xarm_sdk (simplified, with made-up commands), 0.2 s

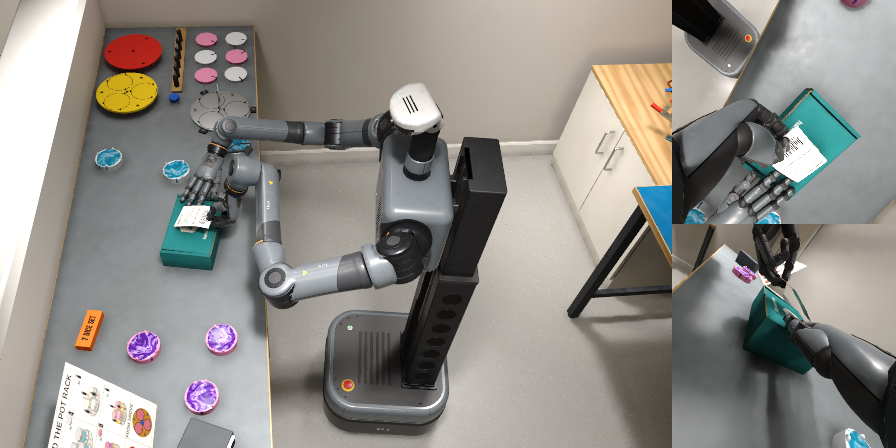R 641 -208 874, 13 32 -94, 32 88 35, 29, tips 58 103 74, 33 143 97, 6 154 101, -22 145 97. L 605 -51 982, 84 -12 -52, 51 -16 85, 0, tips 22 -56 116, 25 -67 125, 6 -65 125, -13 -40 67. Base. Camera 263 1069 2408, -2 -62 -79, -100 -4 5
right.set_servo_cartesian([640.7, -207.8, 874.2, 159.7, 0.4, 159.9])
right.set_gripper_position(254)
right.move_thumb(57.8, 103.1, 74.2)
right.move_index(33.3, 142.6, 97.0)
right.move_middle(5.6, 154.0, 100.7)
right.move_ring(-21.9, 144.8, 96.8)
left.set_servo_cartesian([604.5, -51.0, 981.9, 121.7, -4.3, 79.6])
left.set_gripper_position(0)
left.move_thumb(21.7, -55.5, 116.4)
left.move_index(25.3, -66.6, 125.1)
left.move_middle(5.6, -64.8, 125.1)
left.move_ring(-13.1, -40.4, 66.6)
base.move(0.0, 0.0, 0.0)

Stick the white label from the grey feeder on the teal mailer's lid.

right.set_servo_cartesian([640.4, -207.7, 870.5, 160.6, 0.1, 159.9])
right.set_gripper_position(213)
right.move_thumb(57.8, 103.0, 74.3)
right.move_index(33.3, 142.3, 96.3)
right.move_middle(5.6, 149.4, 105.2)
right.move_ring(-21.4, 143.3, 97.9)
left.set_servo_cartesian([605.4, -50.9, 981.3, 121.8, -4.3, 79.6])
left.set_gripper_position(4)
left.move_thumb(22.1, -57.9, 114.8)
left.move_index(25.3, -63.1, 124.3)
left.move_middle(5.6, -63.8, 124.7)
left.move_ring(-13.1, -41.0, 66.6)
